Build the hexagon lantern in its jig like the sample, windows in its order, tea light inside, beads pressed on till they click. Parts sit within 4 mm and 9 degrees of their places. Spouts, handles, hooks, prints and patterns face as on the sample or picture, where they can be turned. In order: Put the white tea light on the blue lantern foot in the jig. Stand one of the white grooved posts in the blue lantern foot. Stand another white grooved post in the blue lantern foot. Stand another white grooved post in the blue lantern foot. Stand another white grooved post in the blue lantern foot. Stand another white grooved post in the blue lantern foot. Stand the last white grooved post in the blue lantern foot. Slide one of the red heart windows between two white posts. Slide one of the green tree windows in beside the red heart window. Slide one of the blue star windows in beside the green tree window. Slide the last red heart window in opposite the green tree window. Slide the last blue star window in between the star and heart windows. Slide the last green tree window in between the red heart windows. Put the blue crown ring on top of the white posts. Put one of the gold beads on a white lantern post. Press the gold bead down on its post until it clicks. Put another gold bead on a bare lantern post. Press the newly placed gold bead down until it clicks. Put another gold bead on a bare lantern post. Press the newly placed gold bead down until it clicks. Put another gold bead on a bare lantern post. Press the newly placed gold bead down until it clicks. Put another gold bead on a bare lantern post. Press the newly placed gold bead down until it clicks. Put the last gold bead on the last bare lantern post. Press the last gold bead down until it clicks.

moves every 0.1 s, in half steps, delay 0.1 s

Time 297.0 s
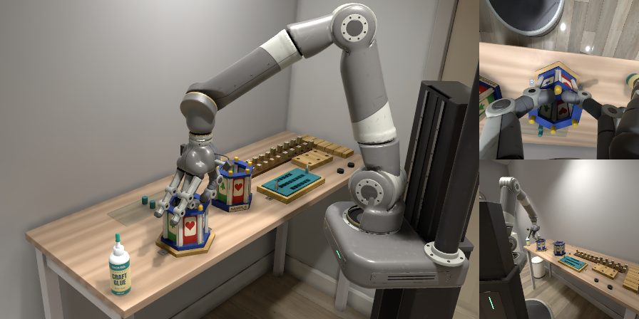C524 R482662536500600500438500421008t500482658i530625657m500513661r470620661e567542533

Rt500504499
Rt500504500
Rt500504500
Rt500504500m500499500
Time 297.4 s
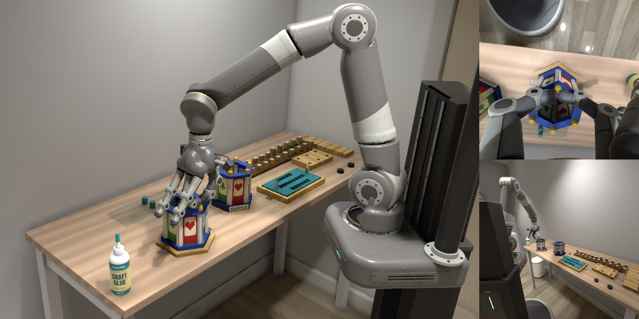C524 R482662536500600500438500421000t500486658i530625657m500508660r470620661e567542533

Rt500500499
Rt500501499i500496503m500496498r500503498
R500502500i500493506r500500499
R500506500t500502499i500492506r500498501
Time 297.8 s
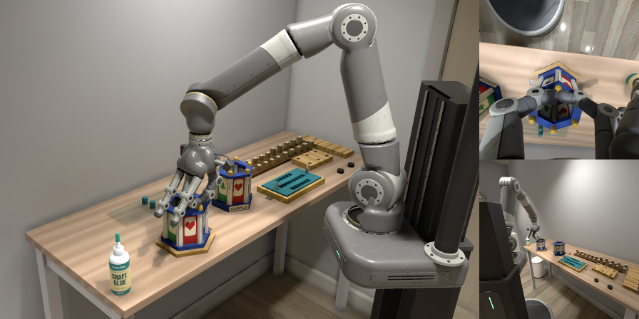C524 R481662536500600500438500421000t500487658i530622659m500507660r470621660e567542533

R502510502i500493505r500495504
R502510502i500493505r500494505
R500510500t500502499m500496498r500493505
R500514500t500509496m500486492r500496503
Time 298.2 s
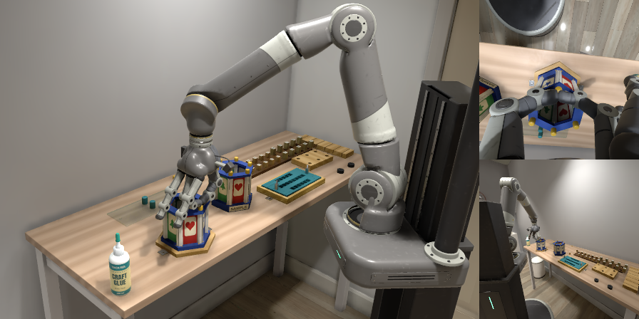C524 R482663536500600500438500421000t500488657i530613665m500507659r470615665e566543534

R500518500t500514492i500495504m500477485r500495503
R502520500t500516491i500492505m500474482r500492505
R502524500i500492505r500492505
R500528500i500492505m500475484r500492505
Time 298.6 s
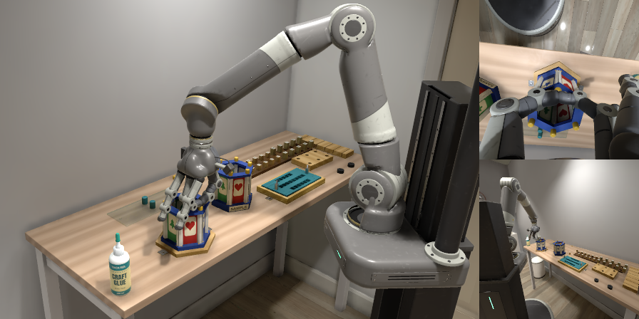C524 R482664536500600500438500421000t500490655i530607670m500506657r470608670e566543534

R502532500i500492504r500492504
R502534500t500514493
R502538502i500496502r500495503
R502542502i500496502m500475486r500495502
